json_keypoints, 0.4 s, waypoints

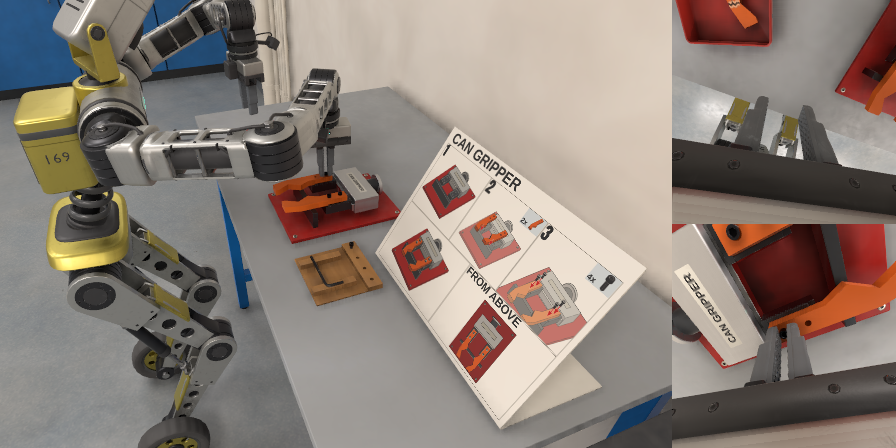R 475 -145 77, 0 0 -100, -98 18 0, 9. L 346 30 187, 0 0 -100, 16 -99 0, 34. Base. Camera 142 -1073 657, 29 75 -60, 93 -36 0
{"right": {"points": [474.7, -144.8, 196.6, 489.3, -147.4, 76.6, 461.1, -142.4, 76.5]}, "left": {"points": [345.6, 29.9, 307.1, 350.3, 3.6, 187.1, 341.6, 56.7, 187.1]}, "base": [0.0, 0.0, 0.000]}

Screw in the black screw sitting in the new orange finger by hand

{"right": {"points": [474.0, -146.4, 199.5, 484.4, -149.4, 79.6, 464.8, -143.6, 79.5]}, "left": {"points": [345.5, 30.0, 306.9, 350.2, 3.7, 186.9, 341.5, 56.8, 187.0]}}
